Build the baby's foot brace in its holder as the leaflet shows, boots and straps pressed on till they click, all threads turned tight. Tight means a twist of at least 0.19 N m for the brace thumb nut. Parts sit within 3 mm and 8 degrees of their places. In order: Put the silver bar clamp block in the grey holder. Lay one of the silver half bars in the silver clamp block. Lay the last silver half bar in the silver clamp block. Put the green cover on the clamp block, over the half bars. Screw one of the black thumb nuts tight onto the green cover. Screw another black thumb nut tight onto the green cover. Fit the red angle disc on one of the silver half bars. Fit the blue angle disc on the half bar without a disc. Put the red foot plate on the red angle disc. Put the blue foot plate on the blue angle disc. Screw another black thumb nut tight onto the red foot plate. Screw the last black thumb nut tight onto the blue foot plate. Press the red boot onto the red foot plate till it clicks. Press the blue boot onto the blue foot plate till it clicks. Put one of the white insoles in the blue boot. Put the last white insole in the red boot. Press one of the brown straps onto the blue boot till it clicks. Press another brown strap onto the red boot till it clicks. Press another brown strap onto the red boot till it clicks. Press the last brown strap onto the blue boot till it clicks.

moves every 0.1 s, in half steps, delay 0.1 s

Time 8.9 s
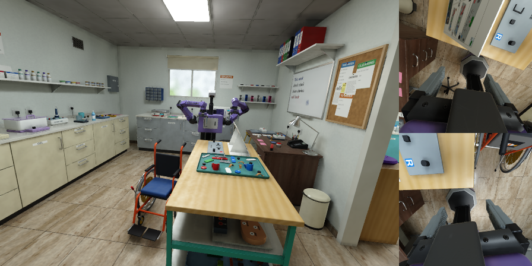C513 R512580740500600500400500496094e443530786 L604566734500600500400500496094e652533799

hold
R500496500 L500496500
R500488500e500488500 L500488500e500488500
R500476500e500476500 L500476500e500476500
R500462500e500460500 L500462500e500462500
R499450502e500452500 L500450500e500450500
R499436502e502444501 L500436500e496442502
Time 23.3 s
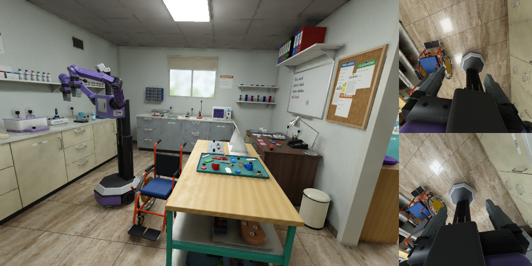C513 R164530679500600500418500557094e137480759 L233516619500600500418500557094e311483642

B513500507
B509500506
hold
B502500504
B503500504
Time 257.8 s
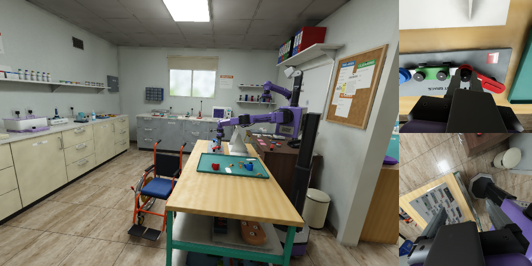C513 R677518701500600500595500467094e756486720 L555617645500600500467500405024e591541572

L500500500502502501513
hold
hold
hold
L501492498
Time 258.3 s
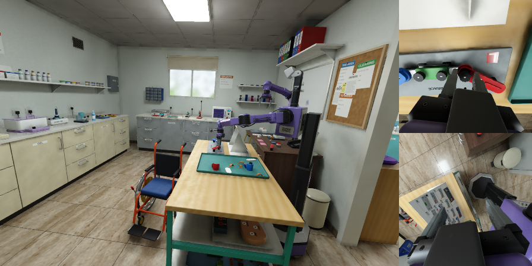C513 R677518701500600500595500467094e756486720 L555617645500600501467501406037e591541571

L501478498
L500466500
L500460500e498486493
L500464500e498492496
hold
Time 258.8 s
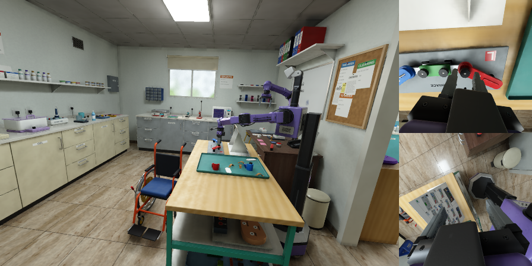C513 R677518701500600500595500467094e756486720 L555612644500600501466501406037e591539570

hold
hold
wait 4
L500498503
hold
hold
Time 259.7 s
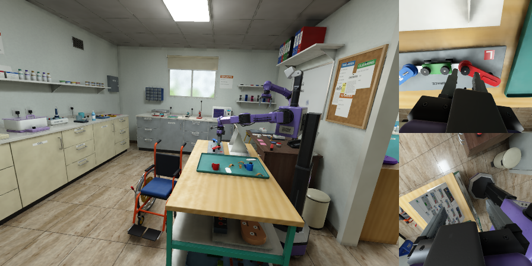C513 R677518701500600500595500467094e756486720 L555610645500600501466501406037e591538570

L500500500
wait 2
B500500504
B499500515
B497500531
L498500496 B496500547
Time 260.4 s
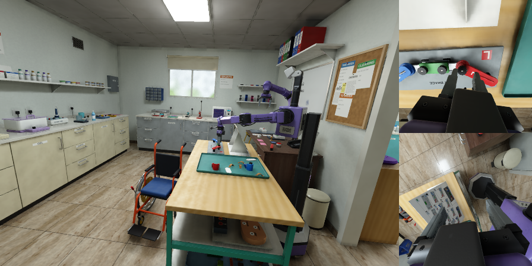C513 R675518701500600500595500470094e754486721 L555610641500600500469500405037e591538568

R497498495 L498500493 B495500560
L498500493 B495500569
B494500573
B494500573
B494500569
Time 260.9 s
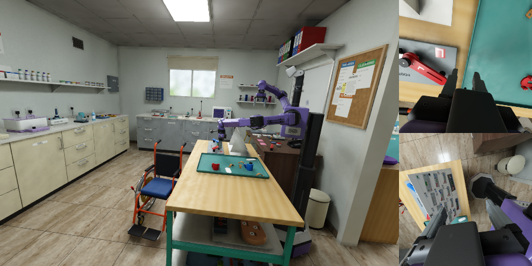C513 R654518685500600500600500495094e725486725 L553610597500600501494501400037e608538535

R503500500 L503498500 B495500561
B496500549
B498500534
L499500504 B499500517
R500500506 L499500507498500499500
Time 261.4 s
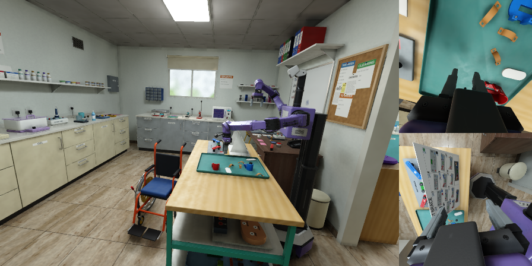C513 R645518673500600500599500510094e709486724 L558610570499600501509501400037e621538519

R502500507
hold
R503500500
hold
R500500497
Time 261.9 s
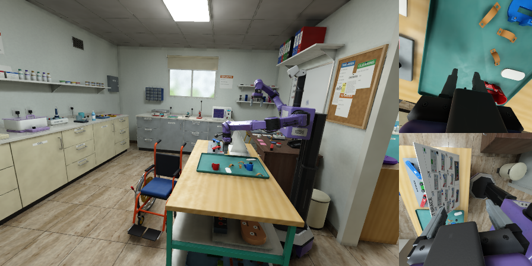C513 R645518674500600500599500510094e708486724 L558610571500600500509500400037e622538519

hold
hold
L515502510500484500500
L531504522500462500500
L560510538500430500500
